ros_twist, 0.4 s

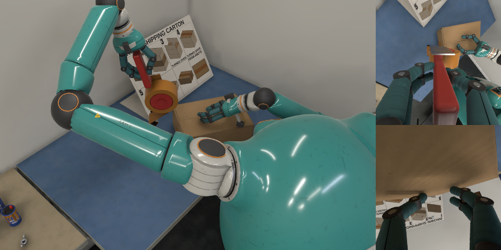R 465 78 943, 52 66 -54, -71 69 15, 44, tips 0 -31 145, 12 30 146, -12 30 147. L 447 296 1179, 2 -28 -96, -26 -93 26, 16, tips 0 18 145, 12 -15 146, -12 -15 146. Base. Camera -433 412 1786, 70 -20 -69, -28 -96 0

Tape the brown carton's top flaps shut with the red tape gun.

right_twist: {linear: {x: 0.000, y: 0.000, z: 0.000}, angular: {x: 0.00, y: 0.00, z: 0.00}}
right_gripper: {position: 0.047}
right_thumb: {thumb_x: 0.000, thumb_y: 0.000, thumb_z: 0.000}
right_index: {index_x: 0.000, index_y: 0.000, index_z: 0.000}
right_middle: {middle_x: 0.000, middle_y: 0.000, middle_z: 0.000}
left_twist: {linear: {x: 0.013, y: -0.116, z: 0.063}, angular: {x: -0.41, y: 0.19, z: 0.56}}
left_gripper: {position: 0.001}
left_thumb: {thumb_x: 0.000, thumb_y: 0.000, thumb_z: 0.000}
left_index: {index_x: 0.000, index_y: 0.000, index_z: 0.000}
left_middle: {middle_x: 0.000, middle_y: 0.000, middle_z: 0.000}
cmd_vel: {linear: {x: 0.000, y: 0.000}, angular: {z: 0.000}}
